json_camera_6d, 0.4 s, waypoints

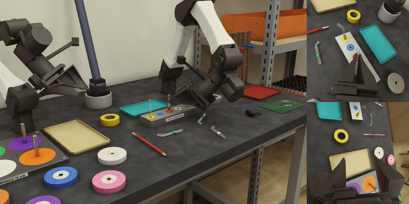R -219 -38 956, 63 75 21, 53 -22 -82, 75. L 62 -7 1079, -74 63 24, 3 -33 94, 7. Camera 417, -1 -94 -33
{"right": {"position": [-0.219, -0.038, 0.956], "rotation": [0.565, -0.626, 0.537, 0.534, -0.219, -0.817], "gripper": 0.075}, "left": {"position": [0.062, -0.007, 1.079], "rotation": [-0.674, -0.704, -0.225, 0.030, -0.329, 0.944], "gripper": 0.007}}

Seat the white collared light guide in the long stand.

{"right": {"position": [-0.219, -0.038, 0.956], "rotation": [0.565, -0.626, 0.537, 0.534, -0.219, -0.817], "gripper": 0.075}, "left": {"position": [0.062, -0.006, 1.079], "rotation": [-0.672, -0.704, -0.228, 0.030, -0.333, 0.942], "gripper": 0.020}}
